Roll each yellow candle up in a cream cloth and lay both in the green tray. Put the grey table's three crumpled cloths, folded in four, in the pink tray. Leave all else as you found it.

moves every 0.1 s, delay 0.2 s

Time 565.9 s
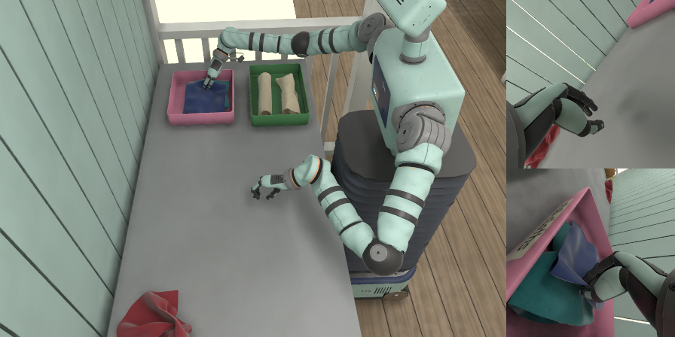C550 R453758576457590508470495405015t513525605i518553606m503553605e547715580 L507750430472596499595527488018t513476604i518445605m503445605e576716361

hold
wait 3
R501497500
R501497501
hold
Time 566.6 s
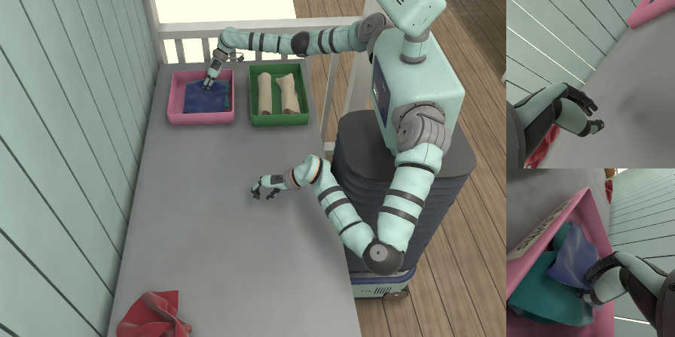C550 R453758576457590508470495405021t513522605i518556605m503556605e547715580 L507750430472596499595527488018t513476604i518445605m503445605e576716361

R502498500
hold
hold
hold
hold
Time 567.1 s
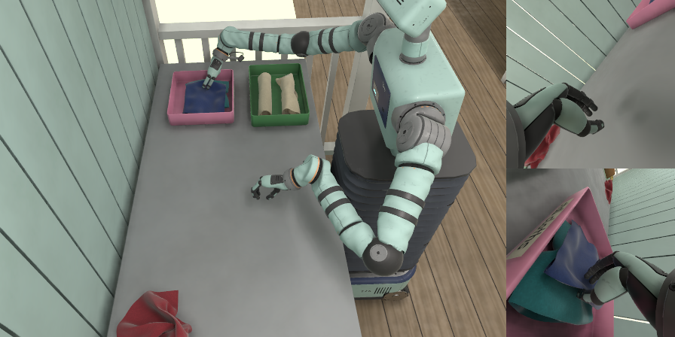C550 R453758576457590508470495405021t513522605i518556605m503556605e547715580 L507750430472596499595527488018t513476604i518445605m503445605e576716361

hold
R501498501
R501497503500501500500
R502497504501502500500
R502496504502502500500
R502495504502502500500
R503493503501503500500
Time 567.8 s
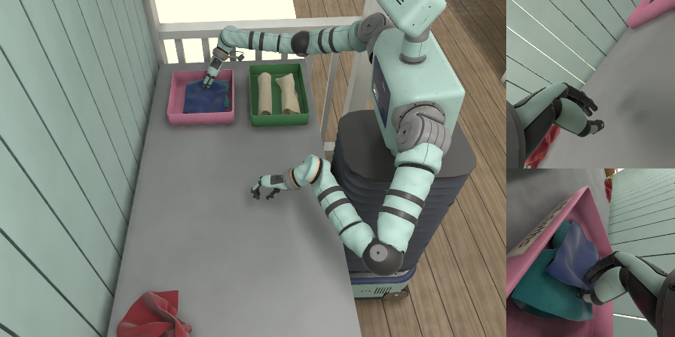C550 R453757578458590510468496405021t513522605i518556605m503556605e548715581 L507750430472596499595527488018t513476604i518445605m503445605e576716361

R503492503500504500500
R503490503499505499500
R503487502498506499500
R503484501497506499500
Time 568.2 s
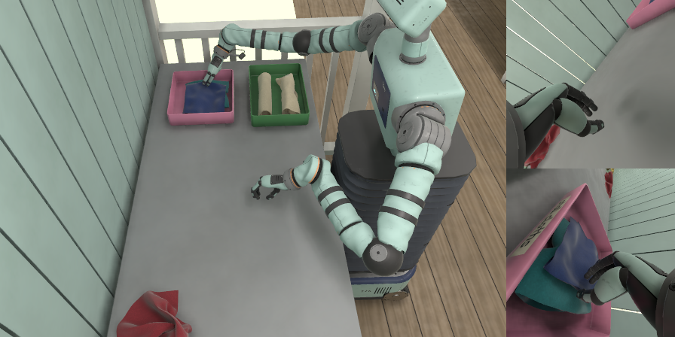C550 R454755580459590513463497407021t513522605i518556605m503556605e550715584 L507750430472596499595527488018t513476604i518445605m503445605e576716361

R504482500497507498500
R504481499496507498500
R505482496495507497500
R506482493495508496500
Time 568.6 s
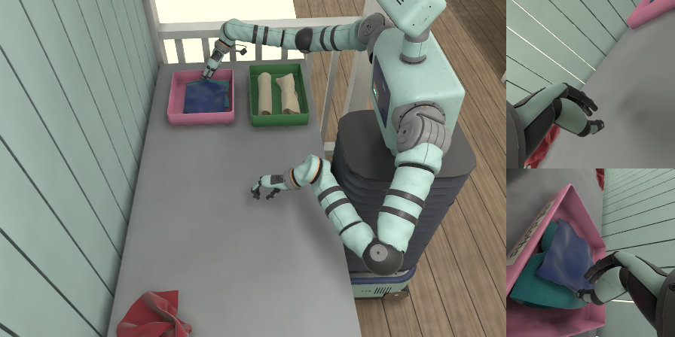C550 R455749580462592514455495411021t513522605i518556605m503556605e551714586 L507750430472596499595527488018t513476604i518445605m503445605e576716361

R508480489495509496500
R509479486495509497500
R510478482494508497500
R511479480494508496500
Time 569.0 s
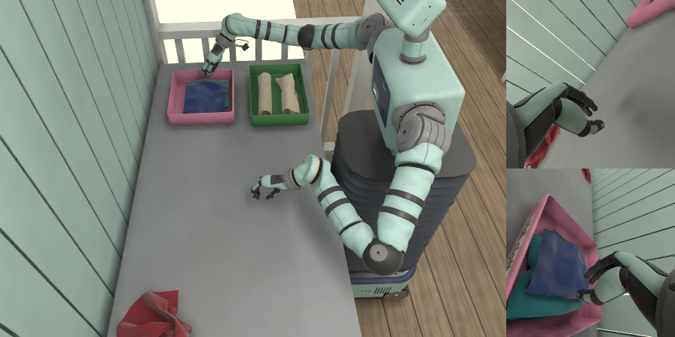C550 R458740576470595511442491419021t513522605i518556605m503556605e555713590 L507750430472596499595527488018t513476604i518445605m503445605e576716361

R509482483496507497500
R506486487497505498500
R504492493
hold
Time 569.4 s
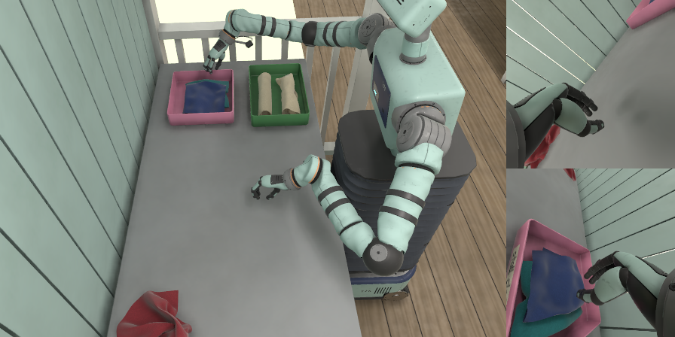C550 R462732569475597508432488427021t513522605i518556605m503556605e556711593 L507750430472596499595527488018t513476604i518445605m503445605e576716361

hold
hold
R504496495498501500500 L497496493500498501500t500502500i500498500m500498500
R508493490496502500500 L493492486501496502500
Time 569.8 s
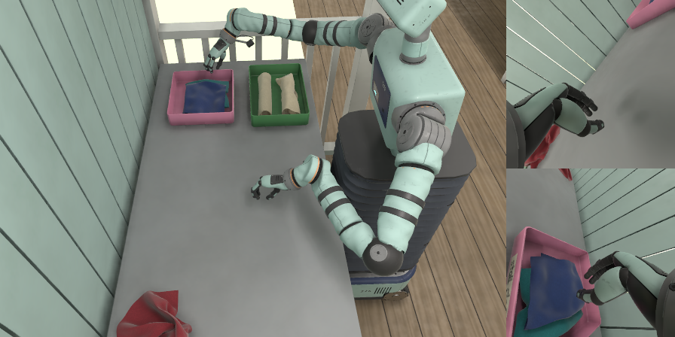C550 R462732567476597507432488428021t513522605i518556605m503556605e556711593 L507750430472596499595527488018t513476604i518445605m503445605e576716361

R512490486495502499500 L489489479501495503500
R514488482494503499500 L485488473501494504500
R515488480494504499500 L484488471501493504500
R515489480493503499500 L484489472501492504500e503487493
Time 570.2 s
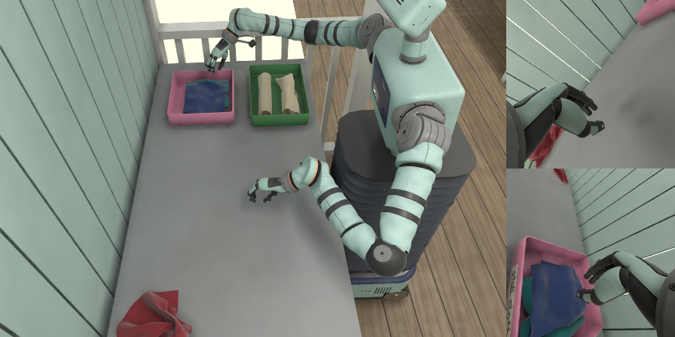C550 R466729562477597502429484431021t513522605i518556605m503556605e559711595 L503746423469595498595531495022t513478604i518443605m503443605e578711357

R515490480492503499500 L484490472501492504500
R514491481493503499500 L484491473500492504500
R514493481493503499500 L485494474500492504500
R514494481493503499500e504507499 L485495474501493505500
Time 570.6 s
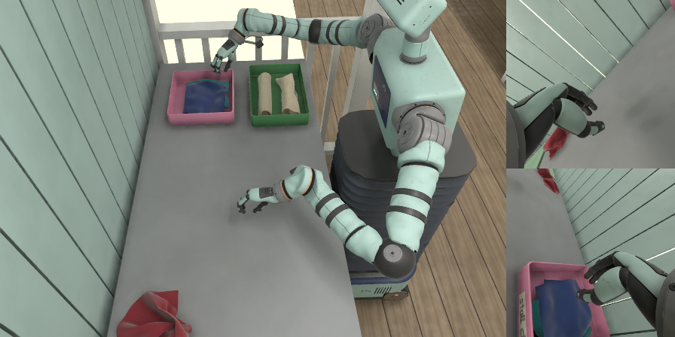C550 R472725553478597493425478437021t513522605i518556605m503556605e562712597 L495742410464593496593536506022t513478604i518443605m503443605e580706355

R515495481494503499500e504508498 L485497474500494504500
R515496480496503500500 L485498475499494503500
R515497480497502502500 L485499476499494503500
R515498480498501502500 L486500476499495504500
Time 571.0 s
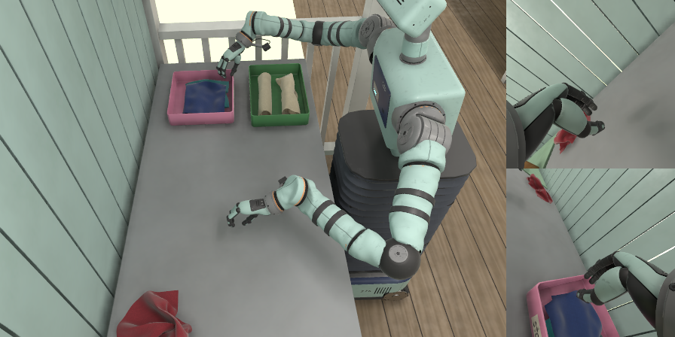C550 R478723545479597486422474442021t513522605i518556605m503556605e564714597 L488741399460591493590541515022t513478604i518443605m503443605e581705354

R514498480498501502500 L486500476499495504500
R514497480499502502500 L486500477499495503500
R514497481499502502500 L486501477499495503500e495501502
R514498481498501502500 L486502478499495503500e494502503
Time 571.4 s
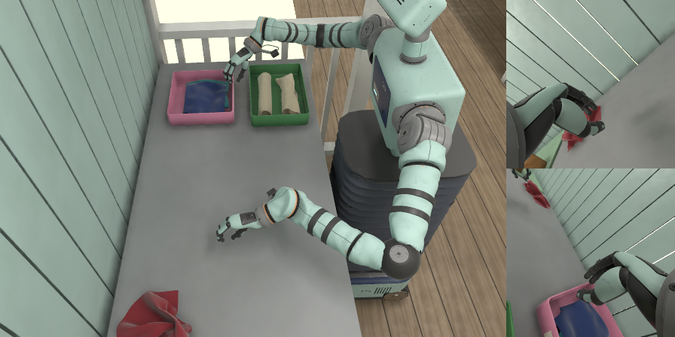C550 R484722536475595483421470446021t513522605i518556605m503556605e566717596 L481741388456589489587545522022t513478604i518443605m503443605e581706354

R515498480498501502500 L486503478499495503500e494505504
R514498481498502502500 L487504479499495503500e494507505
R514499481498502502500 L487506479499495503500e493508506
R514499482499501502500 L487506480499495503500e493508507
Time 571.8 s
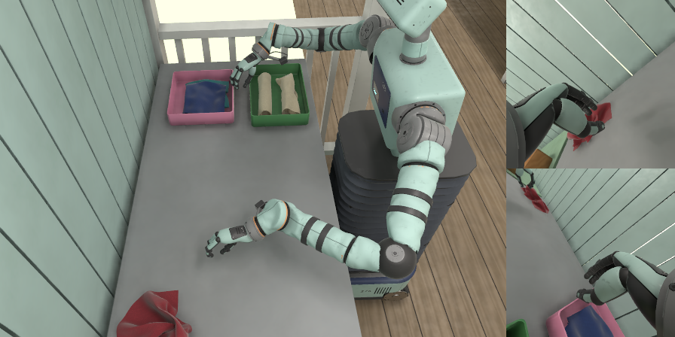C550 R491721526471594482421466449021t513522605i518556605m503556605e567721594 L474743377454587484582549528022t513478604i518443605m503443605e579708356

R511498485499501502500 L490506485499496503500e494508507
R508498490499501501500 L494504490499497502500
R505499495 L497501495
L500499499
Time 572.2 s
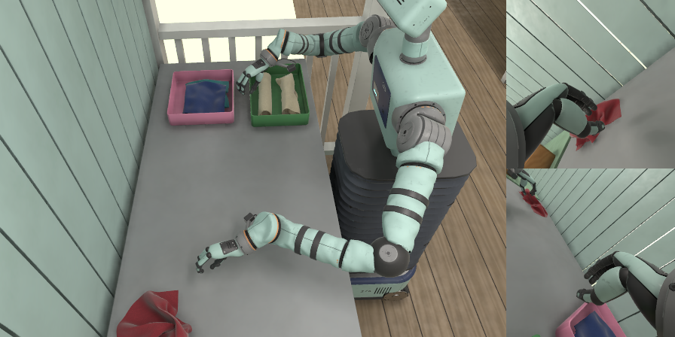C550 R495721519468593481421463452021t513522605i518556605m503556605e566725591 L468747368452585480578553533022t513478604i518443605m503443605e577710358

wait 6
R501499501
hold
hold
L494500499501499500500t500503500i500497500m500497500
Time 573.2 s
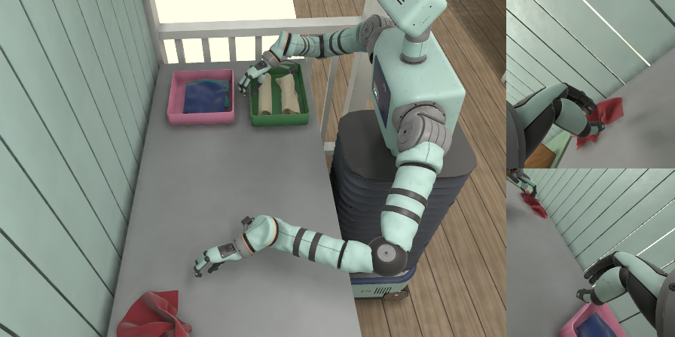C550 R496722518468593481421463452021t513522605i518556605m503556605e566725591 L468747367452585479578553533022t513478604i518443605m503443605e576710358

L487502497501498499500t500505500i500495500m500495500
R500499500 L481504495501498498500
L477506494501498497500
L477507494501497497500
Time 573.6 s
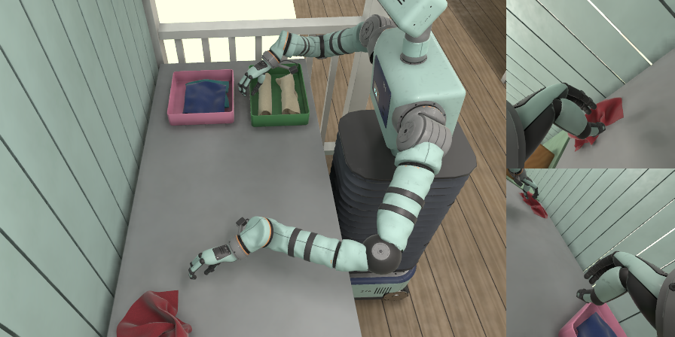C550 R496722518468593481421463452021t513522605i518556605m503556605e566725591 L464749366453586479578551535028t513481604i518440605m503440605e574711360

L478506495502497497500
L480505495502497497500
L483505495501497497500
L485506496501497497500
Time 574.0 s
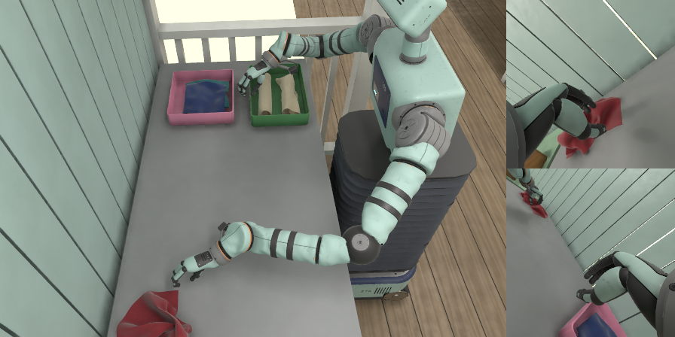C550 R496722518468593481421463452021t513522605i518556605m503556605e566725591 L453752363458589479579546540031t513483604i518438605m503438605e564712366

L486506497501498497500
L488506497501498498500
L491506497501498499500
L492506497
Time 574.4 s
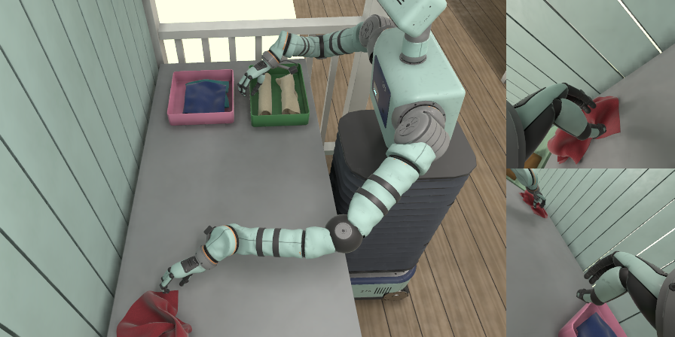C550 R496722518468593481421463452021t513522605i518556605m503556605e566725591 L446756361463591480580542544032t513483604i518438605m503438605e555711374

L493505497
L495505498
L496505499
L498504500
